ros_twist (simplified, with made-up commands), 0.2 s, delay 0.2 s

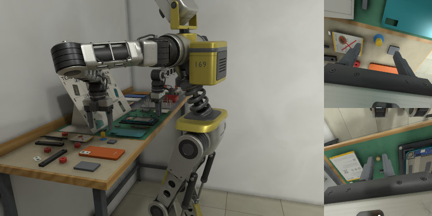R 258 -136 21, 0 1 -100, -21 98 1, 22. L 313 256 64, 0 0 -100, -98 -21 0, 80. Base. Camera -411 991 410, 48 -84 -27, -87 -49 -3

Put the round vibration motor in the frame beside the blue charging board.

right_twist: {linear: {x: 0.000, y: 0.000, z: 0.000}, angular: {x: 0.00, y: 0.00, z: 0.00}}
right_gripper: {position: 0.009}
left_twist: {linear: {x: 0.000, y: 0.000, z: 0.000}, angular: {x: 0.00, y: 0.00, z: 0.00}}
left_gripper: {position: 0.080}
cmd_vel: {linear: {x: 0.000, y: 0.000}, angular: {z: 0.00}}
